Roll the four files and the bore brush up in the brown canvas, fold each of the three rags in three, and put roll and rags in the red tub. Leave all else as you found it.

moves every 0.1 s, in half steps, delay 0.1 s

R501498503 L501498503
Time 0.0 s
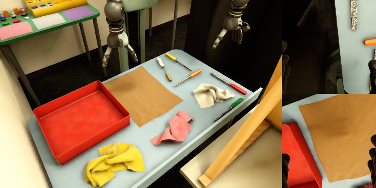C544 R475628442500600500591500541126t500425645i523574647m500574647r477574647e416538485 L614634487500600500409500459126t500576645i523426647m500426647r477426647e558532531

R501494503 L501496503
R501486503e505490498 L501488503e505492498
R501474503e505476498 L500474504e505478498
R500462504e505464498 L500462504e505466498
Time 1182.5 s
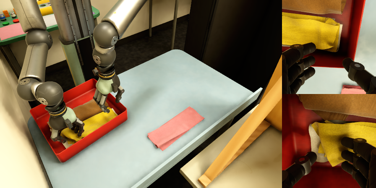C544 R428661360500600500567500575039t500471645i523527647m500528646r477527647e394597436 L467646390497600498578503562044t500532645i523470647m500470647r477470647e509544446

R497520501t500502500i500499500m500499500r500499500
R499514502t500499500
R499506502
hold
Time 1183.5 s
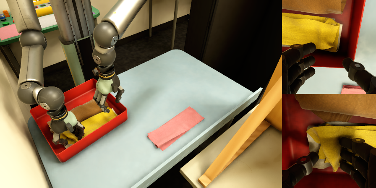C544 R428665360500600500567500575033t500475645i523525646m500526647r477525647e389596433 L467646390497600498578503562044t500532645i523470647m500470647r477470647e509544446

R501498506r500499500
R503498507t500503500i500496500m500496500r500496500
R503500507t500504500m500495500
R504500505t500501500i500499500m500499500r500499500
R506498506t500505499i500498500m500497499r500498499
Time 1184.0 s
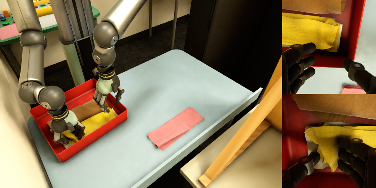C544 R428665361500600500567500575027t500477645i523521646m500522647r477521647e389596434 L467646390497600498578503562044t500532645i523470647m500470647r477470647e509544446

R504498508t500508498i500497500m500496499r500496499
R504498508i500497499
Rt500506498i500497499m500496499r500496499
R502498504t500505499i500497500r500497500
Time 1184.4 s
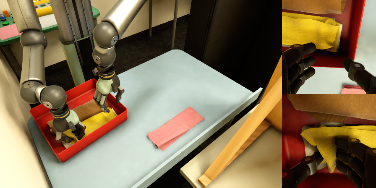C544 R429665362500600500567500575017t500483643i523518646m500518646r477518646e389597434 L467646390497600498578503562044t500532645i523470647m500470647r477470647e509544446

Rm500497500r500497500
Ri500498500m500498500
R501496503t500502500i500498500m500497500r500497500
Rt500503500i500498500
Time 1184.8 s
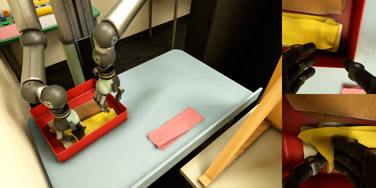C544 R430665362500600500567500575010t500487642i523515645m500515646r477515646e389597434 L467646390497600498578503562044t500532645i523470647m500470647r477470647e509544446

Ri500498500m500498500r500498500
Ri500498500m500498500r500498500
Rt500502500i500497500m500498500r500497500
Rt500502500m500498500
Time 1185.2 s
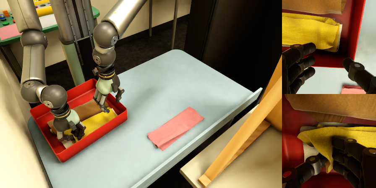C544 R430665362500600500567500575004t500490642i523513645m500512645r477512646e389597434 L467646390497600498578503562044t500532645i523470647m500470647r477470647e509544446

R501498503t500503500m500498500
Rt500503499i500498499m500497499r500498499
Rt500502500i500498500m500498500r500498500
Rt500499500i500499500r500499500
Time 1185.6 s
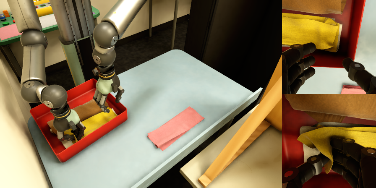C544 R430665362500600500567500575001t500492642i523511645m500511646r477510645e389597434 L467646390497600498578503562044t500532645i523470647m500470647r477470647e509544446

Rt500498501i500500501m500499500r500500501
Rt500499501
hold
Rm500499500
Rt500501500i500499500r500499500
Rm500498500
hold
Rt500501500i500499500
hold
Rr500499500 L502498504
R501490503498500503500i500499500 L512496508
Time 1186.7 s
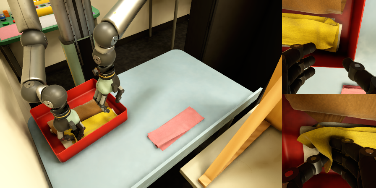C544 R430665362500600500567500575002t500491644i523510646m500510646r477509646e389597434 L467646390497600498578503562044t500532645i523470647m500470647r477470647e509544446

R502480504493502507500t500502500 L526492512501502498500
R504474505489504512500 L539490517
R506470506487506516500m500498500 L547490519501502498500
R504472505486506517500t500502499m500497499r500499499 L559492520501502498500e540486512
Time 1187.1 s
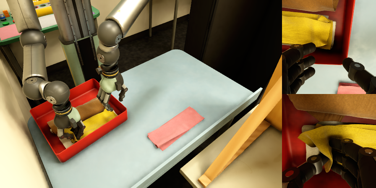C544 R430662362495600496568507573001t500491644i523509646m500511646r477508646e388597435 L472645391498600498579502561044t500532645i523470647m500470647r477470647e513543447

R503476507487504516500i500499500 L564494516501502498500
R502478504487502516500 L572494511501502498500
R502478504487502516500r500499500 L573496510
R503482502491502513500 L562496508501502498500
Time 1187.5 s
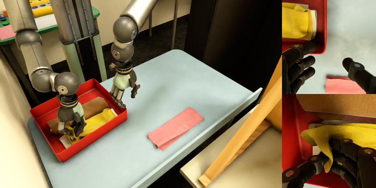C544 R430657363482597486568522570001t500491644i523509646m500510647r477508645e383596433 L486644395499600499580501560044t500532645i523470647m500470647r477470647e523540451

R502488504494502508500 L543498507
R501494503497502505500 L523498505
hold
hold
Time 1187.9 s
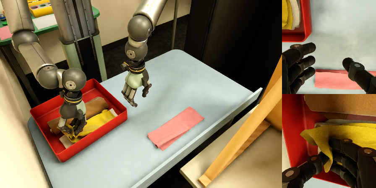C544 R431654363475595482567531567001t500491644i523508646m500510646r477507646e382596431 L496643395500600500580500559044t500532645i523470647m500470647r477470647e528539453

hold
hold
hold
R501504503
R501512506
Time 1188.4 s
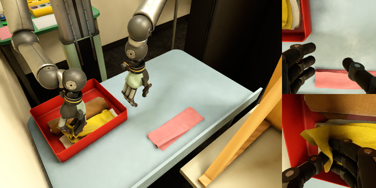C544 R431654363475595482567531567001t500491644i523508646m500510646r477507646e382596431 L496643395500600500580500559044t500532645i523470647m500470647r477470647e528539453

R501518506
R501520506
R504518508
R508516510498502499500
